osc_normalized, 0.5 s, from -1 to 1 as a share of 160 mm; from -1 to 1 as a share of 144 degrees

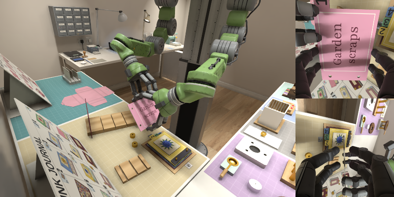R 509 37 191, 8 71 -70, -7 71 70, 19, tips 18 -17 147, 18 17 147, -18 17 147, -18 -17 147. L 579 77 163, 5 -72 -69, 7 69 -72, 104, tips 18 61 147, 18 -60 147, -18 -59 146, -18 60 146. Base. Camera 986 395 518, -69 -53 -49, -63 78 5

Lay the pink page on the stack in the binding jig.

[0.009, -0.169, 0.119, -0.008, -0.002, 0.012, 0.70, 0.000, 0.000, 0.000, 0.000, 0.000, 0.000, 0.000, 0.000, 0.000, 0.000, 0.000, 0.000, -0.004, 0.038, -0.038, 0.004, 0.006, 0.007, -0.42, 0.000, 0.000, 0.000, 0.000, 0.000, 0.000, 0.000, 0.000, 0.000, 0.000, 0.000, 0.000, 0.000, 0.000, 0.000]
